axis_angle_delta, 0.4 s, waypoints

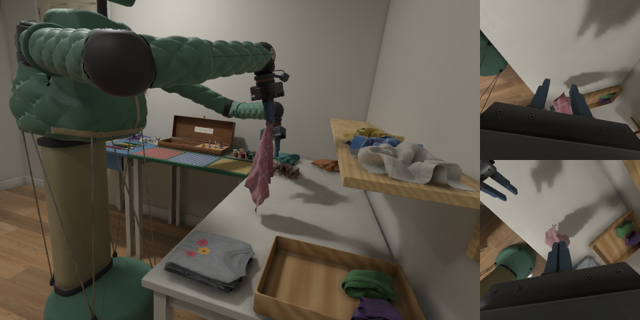R 752 32 1133, 22 9 -97, 86 -48 15, 2. L 733 239 963, 13 -44 -89, 89 -34 30, 39. Base. Camera 931 -849 1213, -29 92 -25, 94 32 8

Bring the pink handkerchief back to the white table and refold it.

right position: -0.2 -0.2 -0.1; rotation: 0.12 -0.24 0.96 13.6; gripper: 0.0
left position: 0.7 -0.9 -0.3; rotation: -0.43 0.38 0.82 12.5
base: 0.0 0.0 0.0
